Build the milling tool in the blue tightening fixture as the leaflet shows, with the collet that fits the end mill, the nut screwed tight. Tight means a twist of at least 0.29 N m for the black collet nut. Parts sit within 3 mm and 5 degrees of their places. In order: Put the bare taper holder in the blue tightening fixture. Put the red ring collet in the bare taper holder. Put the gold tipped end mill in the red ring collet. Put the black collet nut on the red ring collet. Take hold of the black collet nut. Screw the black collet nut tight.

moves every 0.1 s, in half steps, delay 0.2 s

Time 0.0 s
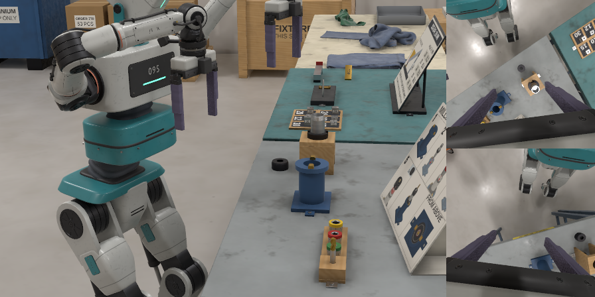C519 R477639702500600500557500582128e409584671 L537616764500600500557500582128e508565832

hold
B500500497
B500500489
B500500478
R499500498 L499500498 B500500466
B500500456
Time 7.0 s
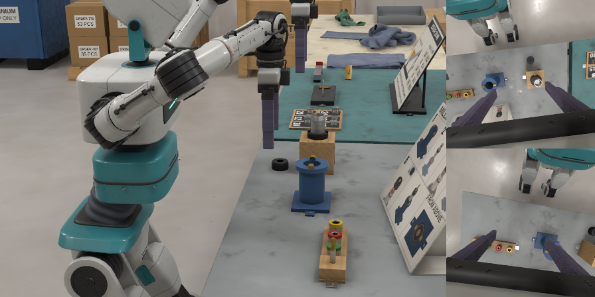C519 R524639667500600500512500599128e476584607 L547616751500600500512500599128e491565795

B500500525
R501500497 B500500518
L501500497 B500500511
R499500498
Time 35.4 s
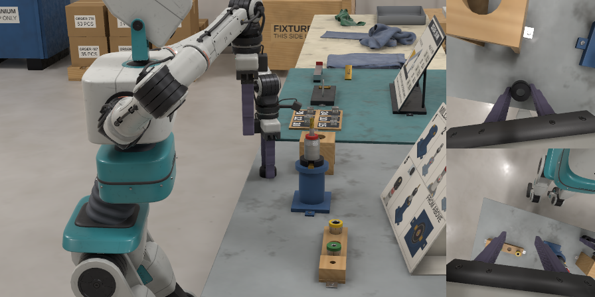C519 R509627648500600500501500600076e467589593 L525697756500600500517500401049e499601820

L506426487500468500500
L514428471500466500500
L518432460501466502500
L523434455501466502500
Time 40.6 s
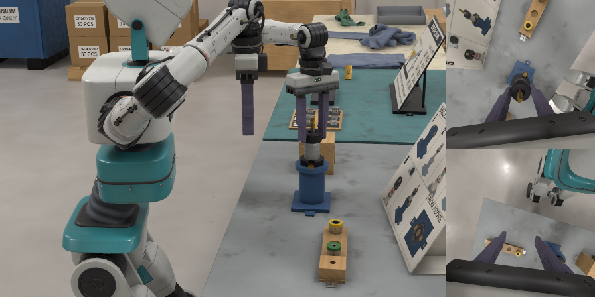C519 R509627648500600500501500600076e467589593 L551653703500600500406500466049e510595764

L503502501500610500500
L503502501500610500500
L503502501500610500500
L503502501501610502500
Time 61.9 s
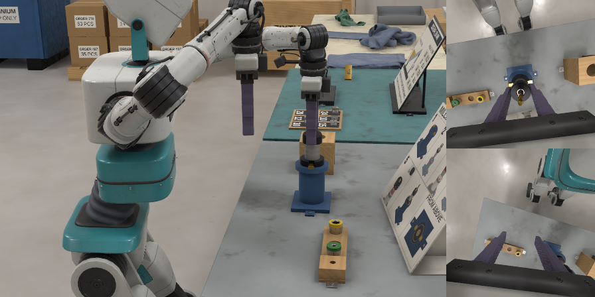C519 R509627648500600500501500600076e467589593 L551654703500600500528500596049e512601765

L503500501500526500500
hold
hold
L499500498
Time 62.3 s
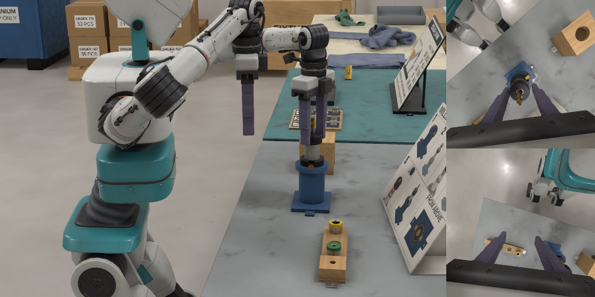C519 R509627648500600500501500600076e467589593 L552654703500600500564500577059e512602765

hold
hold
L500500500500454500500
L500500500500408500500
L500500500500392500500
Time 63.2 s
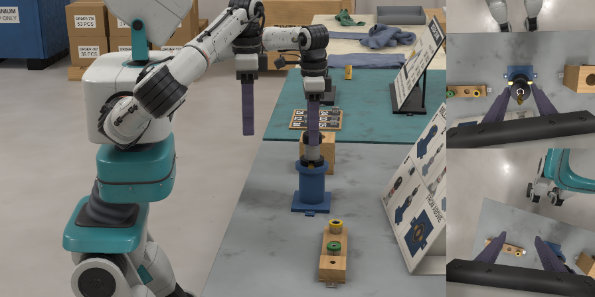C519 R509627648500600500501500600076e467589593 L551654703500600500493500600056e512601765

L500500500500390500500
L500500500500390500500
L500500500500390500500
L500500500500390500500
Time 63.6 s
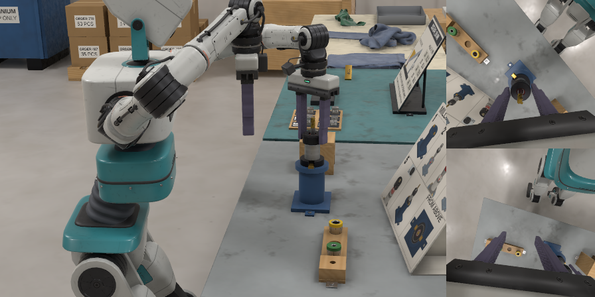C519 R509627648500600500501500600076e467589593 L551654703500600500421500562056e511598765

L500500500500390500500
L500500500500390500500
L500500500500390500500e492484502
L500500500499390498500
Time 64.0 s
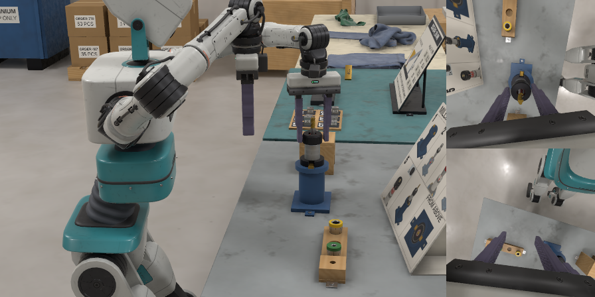C519 R509627648500600500501500600076e467589593 L551654703500600500401500483056e510597764

L500500500500388500500
L500500500500388500500
L500500500500390500500
L500500500500390500500
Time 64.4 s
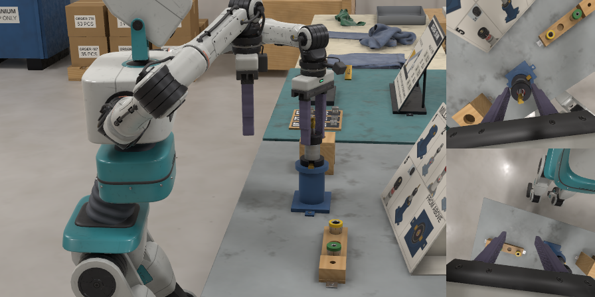C519 R509627648500600500501500600076e467589593 L551654703500600500447500415056e509594764

L500500500500390500500
L500500500500390500500
L500500500500390500500
L500498500500390500500
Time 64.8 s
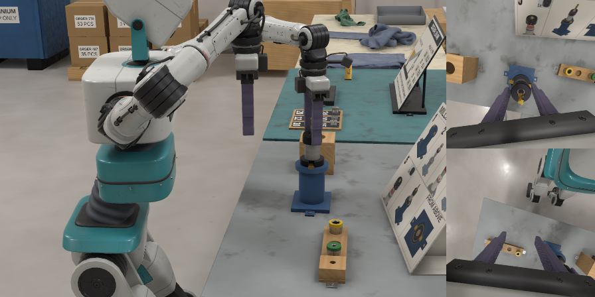C519 R509627648500600500501500600076e467589593 L552654703500600500527500404056e508591764

L499500498501398502500
L500500500501436502500
L500500500
L500500500500496500500
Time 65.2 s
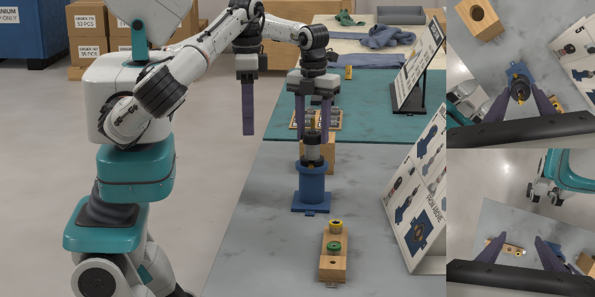C519 R509627648500600500501500600076e467589593 L551654703500600500589500454056e506589763

L500500500500500500460
L500500500500500500460
L500500500500500500460e496492498
L500500500500500500460e496494498
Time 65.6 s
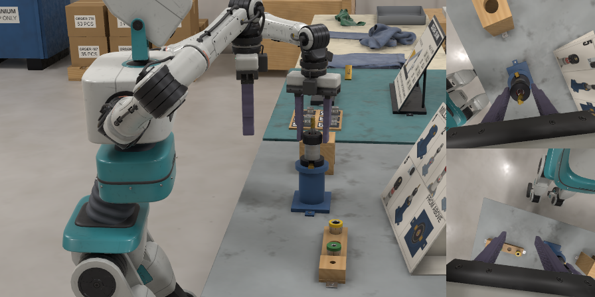C519 R509627648500600500501500600076e467589593 L551654703500600500593500463056e506589762

L503500501500502500490
L503500501500500500490
L503500501500506500490
L503500501500542500500
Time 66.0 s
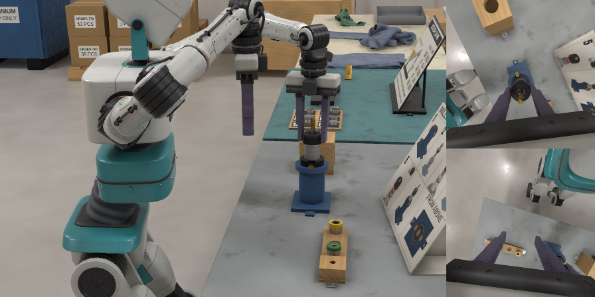C519 R509627648500600500501500600076e467589593 L551654703500600500593500463049e506588762

L503500501500580500500
L503500501500598500500
L503500501500600500500
L503500501500600500500
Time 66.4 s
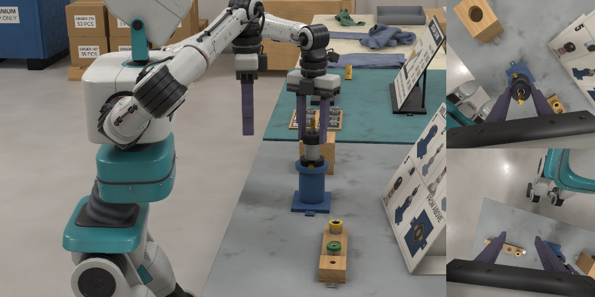C519 R509627648500600500501500600076e467589593 L551654703500600500578500437049e506589763

L503500501500602500500
L501500502500602500500
L501500502500600500500
L501500502498600501500
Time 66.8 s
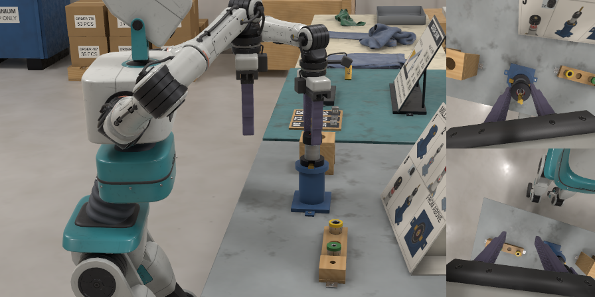C519 R509627648500600500501500600076e467589593 L551654703500600500513500401049e508592763

L503500501498600501500
L503500501498600501500
L503500501497600499500
L501500502498600501500
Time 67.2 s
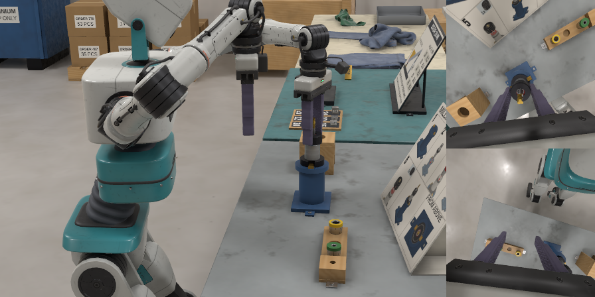C519 R509627647500600500501500600076e467589593 L551654703500600501441500419049e509595764

L501500502500600500500
L501500502500600500500e501504502
L503500501500598500500
L503500501500598500500
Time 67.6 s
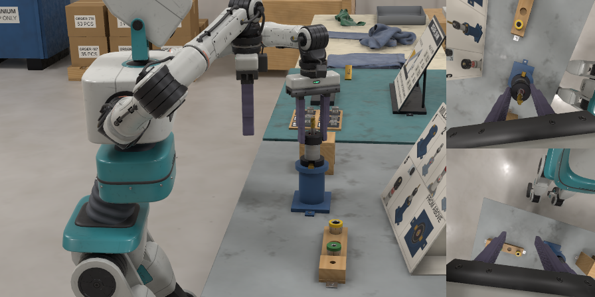C519 R509627648500600500501500600076e467589593 L551654703500600500402500482049e510597765

L503500501500600500500
L503500501500600500500
L503500501500598500500
L503500501500588500500
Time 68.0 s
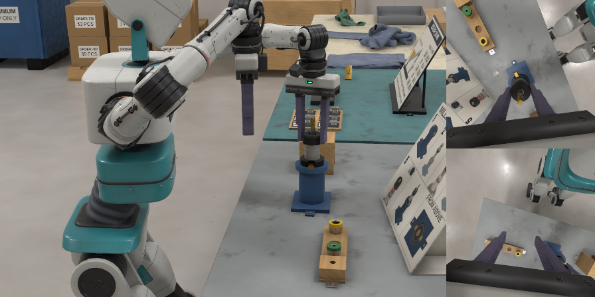C519 R509627648500600500501500600076e467589593 L551654703500600500416500554049e511598765

L503500501500580500500
L503500501500574500500
L501500502500574500500
L502500499500576500500
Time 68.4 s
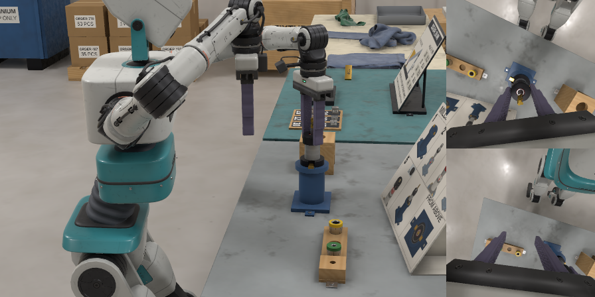C519 R509627648500600500501500600076e467589593 L551654703500600500468500595049e511600765

L502500499500570500500
L501500502500546500500
hold
L498500501
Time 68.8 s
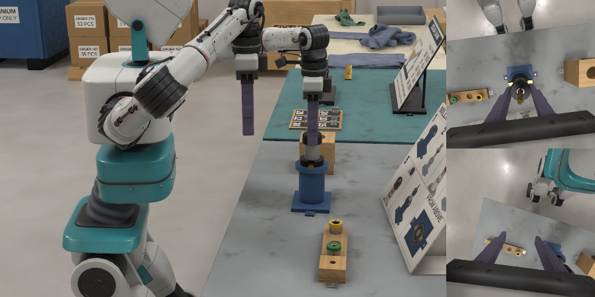C519 R509627648500600500501500600076e467589593 L552654703500600500519500598049e512601764

hold
L498500501500502500515
hold
hold
hold
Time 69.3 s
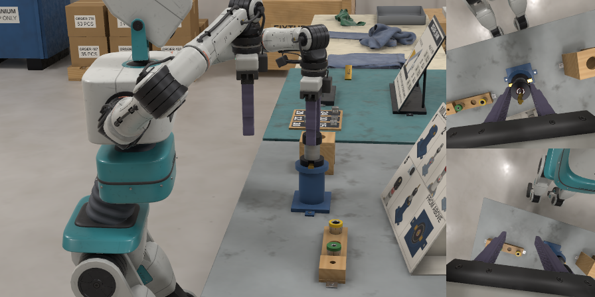C519 R509627648500600500501500600076e467589593 L552654702500600500527500596049e512602765

L500498500
L500486500500494500500
L500466500500486500500
L500442500500478500500
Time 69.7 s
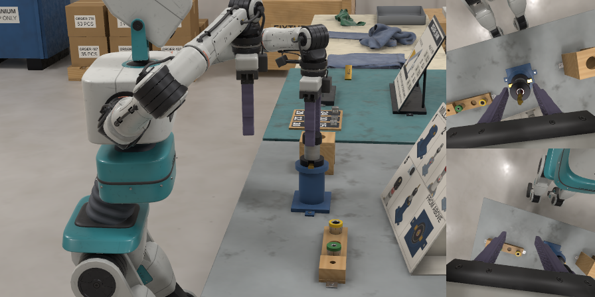C519 R509627648500600500501500600076e467589593 L551654703500600500528500596064e512601765

L498428501500470500500
L490432510500466500500
L480444525500464500500e489462525
L465462543500464500500e491456561
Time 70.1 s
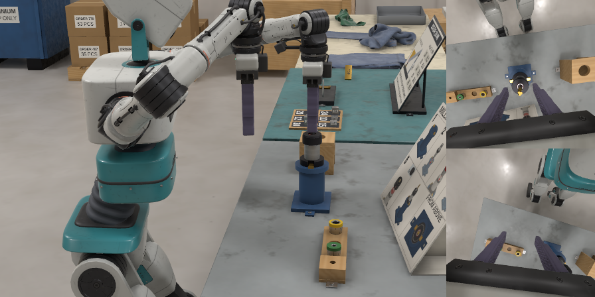C519 R509627648500600500501500600076e467589593 L551643703500600500512500599064e509596762

L452478557500464500500e492460583
L447486565501466502500
L447488565501466502500
L446486563501464502500
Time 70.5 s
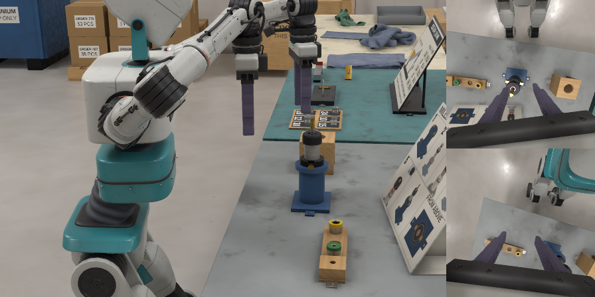C519 R509627648500600500501500600076e467589593 L544634711501600500484500599064e507587773

L450486561499466503500
L459490549499474503500
L472494532501482502500
L486496515
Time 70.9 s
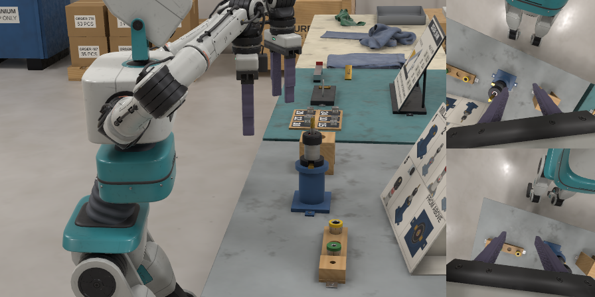C519 R509627648500600500501500600076e467589593 L533631725501600500459501591064e503584791

L496500505501498502500
hold
hold
hold
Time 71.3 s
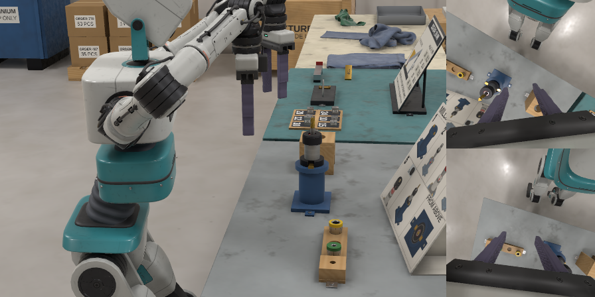C519 R509627648500600500501500600076e467589593 L529630729500600500452500588064e501583796

hold
hold
hold
hold
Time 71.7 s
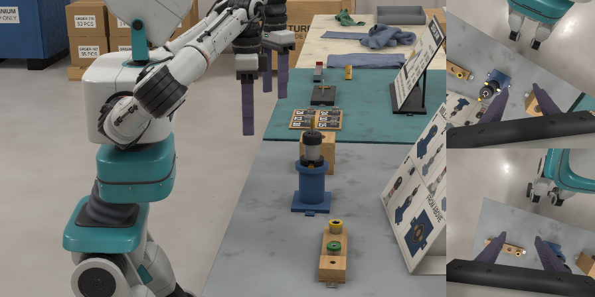C519 R509627648500600500501500600076e467589593 L529630729500600500452500588064e501583796

hold
hold
hold
hold
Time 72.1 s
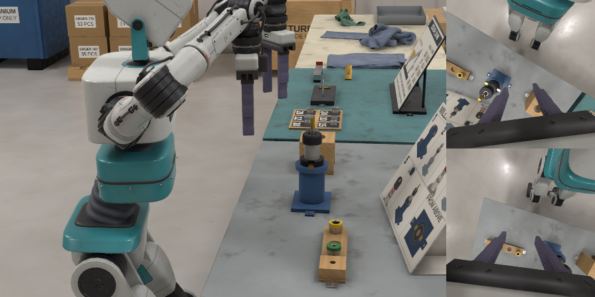C519 R509627648500600500501500600076e467589593 L529630729500600500452500588064e502583796

done
